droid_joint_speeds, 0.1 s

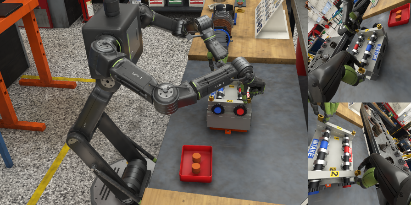R joints 72 30 -63 71 84 -68 -26, 598 -109 169, -1 -1 -100, 49 87 -1, 14, tips 15 26 124, 15 67 126, 6 44 72, -10 40 65, -21 39 59. L joints 46 40 -43 121 55 -82 19, 448 109 169, 0 0 -100, -76 65 0, 14, tips 15 -26 124, 15 -67 125, 6 -43 70, -10 -41 62, -22 -40 57. Torso joints 462. Base. Camera 560 -1371 1026, -23 79 -57, 97 22 -7

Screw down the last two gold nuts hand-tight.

[0.22, -0.58, 0.15, -1.33, 0.65, -0.96, -2.22, 0.92, 0.000, 0.000, 0.000, 0.000, 0.000, 0.000, 0.000, 0.000, 0.000, 0.000, 0.000, 0.000, 0.000, 0.000, 0.000, 0.00, -0.37, -0.20, 0.24, -1.05, -0.94, 1.59, 0.92, 0.000, 0.000, 0.000, 0.000, 0.000, 0.000, 0.000, 0.000, 0.000, 0.000, 0.000, 0.000, 0.000, 0.000, 0.000, 0.000, 0.000, 0.000, 0.00]
